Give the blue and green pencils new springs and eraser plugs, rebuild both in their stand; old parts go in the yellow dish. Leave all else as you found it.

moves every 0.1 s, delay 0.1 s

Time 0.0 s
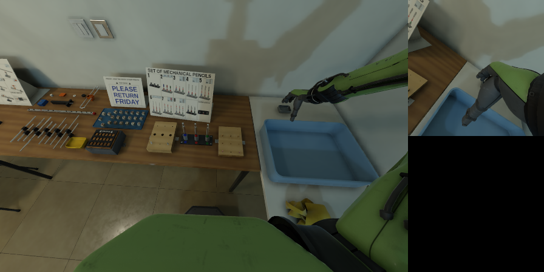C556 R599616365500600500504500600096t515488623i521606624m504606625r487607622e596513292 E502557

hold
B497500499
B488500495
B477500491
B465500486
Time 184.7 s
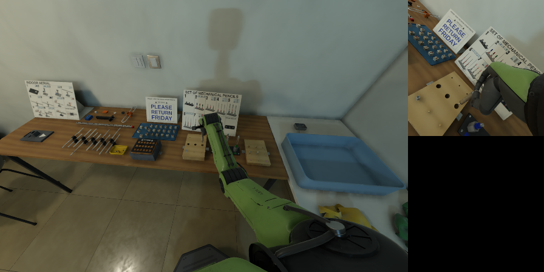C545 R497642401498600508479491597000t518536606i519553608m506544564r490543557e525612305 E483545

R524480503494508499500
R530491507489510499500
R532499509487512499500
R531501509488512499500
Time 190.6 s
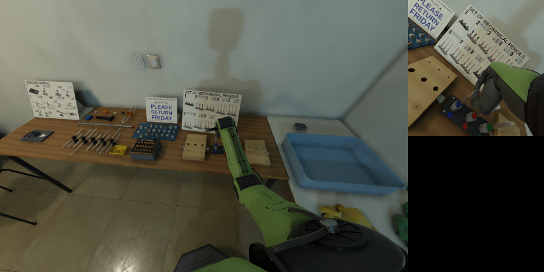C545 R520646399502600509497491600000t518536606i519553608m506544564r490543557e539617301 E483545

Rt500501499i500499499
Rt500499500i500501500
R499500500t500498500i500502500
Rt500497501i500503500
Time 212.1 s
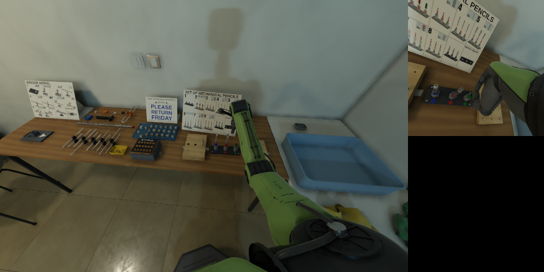C545 R542635393492598484544518588000t517535606i519554608m506544567r490541560e548607310 E483545

hold
R500500500t501503500
B502500505
B506500515
B511500527
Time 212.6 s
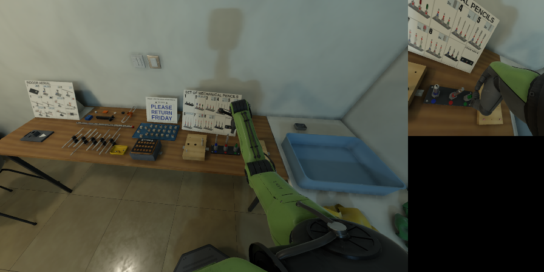C545 R542635393492598485544517588000t518536606i519554608m506544567r490541560e548607310 E483545

R498501502 B515500537
B519501546
R498500500 B522501555
B525501563
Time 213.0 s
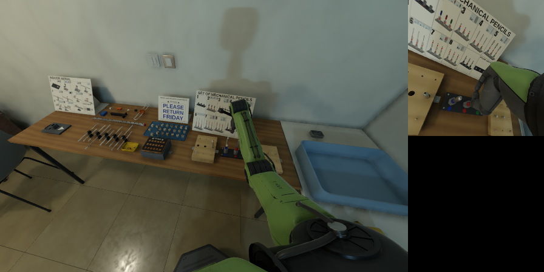C545 R541635393492598484544517588000t518536607i519554608m506544567r490541560e548607310 E483545

B528502569
R499500501 B530502575
B532502578
B533503580
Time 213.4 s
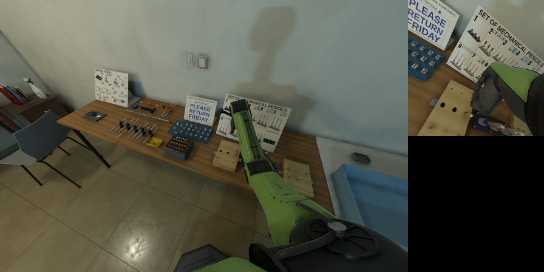C545 R541635393492598484544518588000t518536607i519554608m506544567r490541560e548607310 E483545

B533503583
B533503581
R499500499 B532503578
B531503575
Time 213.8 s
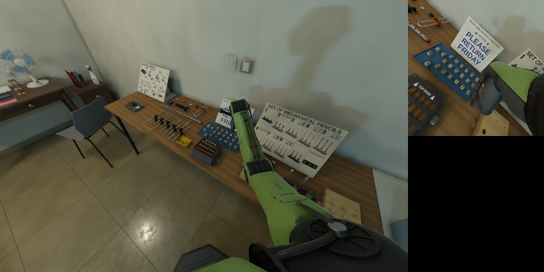C545 R541635393492598484544518588000t518536607i519554608m506544567r490541560e548607310 E483545

B529502571
B527502564
R500499499 B524502558
B521502551
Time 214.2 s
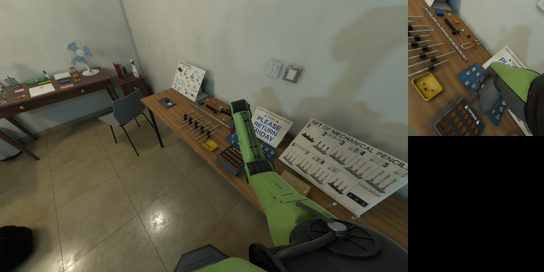C545 R541635393492598484544518588000t518536607i519554608m506544567r490541560e548607310 E483545

B517501540
R501499499 B512501530
B508501521
B504501512
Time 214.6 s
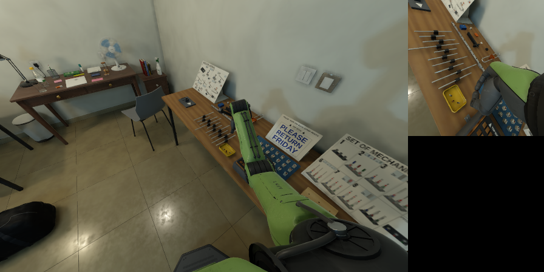C545 R542635393492598484544518588000t518536607i519554608m506544567r490541560e549607309 E483545

R501499499
hold
hold
R499500500
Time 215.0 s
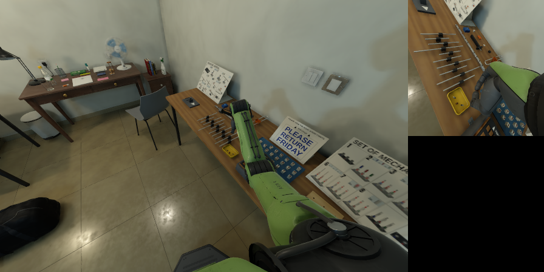C545 R542635393492598484544517588000t518536607i519554608m506544567r490541560e548607310 E483545

hold
hold
hold
R500509501 B500500500
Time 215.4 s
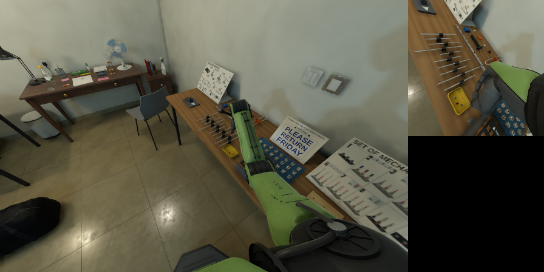C545 R542635393492598484544517588000t518536607i519554608m506544567r490541560e548607310 E483545

R500519502500499500500
R500534503500498500500
R501544504500497500500
R501550503500497500500
